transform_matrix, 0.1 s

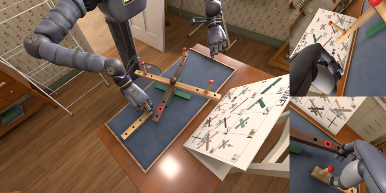R 574 -345 124, 5 0 -100, 100 4 5, 42, tips 15 18 125, 24 75 126, 7 75 125, -10 40 66, -22 39 59. L 629 100 141, 38 -8 -92, -55 78 -30, 0, tips 21 -44 80, 18 -48 124, 6 -44 75, -10 -40 67, -22 -39 60. Base. Camera 835 -472 659, -47 26 -85, 66 73 -14
right matrix: -0.036 0.998 0.046 0.574 0.999 0.036 0.003 -0.345 0.002 0.046 -0.999 0.124; gripper: 0.042; thumb: 0.015 0.018 0.125; index: 0.024 0.075 0.126; middle: 0.007 0.075 0.125; ring: -0.010 0.040 0.066; little: -0.022 0.039 0.059
left matrix: -0.745 -0.549 0.379 0.629 -0.619 0.781 -0.084 0.100 -0.250 -0.297 -0.922 0.141; gripper: 0.000; thumb: 0.021 -0.044 0.080; index: 0.018 -0.048 0.124; middle: 0.006 -0.044 0.075; ring: -0.010 -0.040 0.067; little: -0.022 -0.039 0.060
base: 0.000 0.000 0.000

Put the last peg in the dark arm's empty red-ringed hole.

right matrix: -0.035 0.998 0.045 0.574 0.999 0.035 0.004 -0.345 0.002 0.045 -0.999 0.123; gripper: 0.035; thumb: 0.015 0.023 0.125; index: 0.024 0.070 0.125; middle: 0.007 0.071 0.125; little: -0.021 0.039 0.059
left matrix: -0.745 -0.549 0.379 0.629 -0.619 0.781 -0.084 0.101 -0.250 -0.297 -0.922 0.141; index: 0.017 -0.047 0.124; middle: 0.006 -0.043 0.075; ring: -0.010 -0.040 0.066
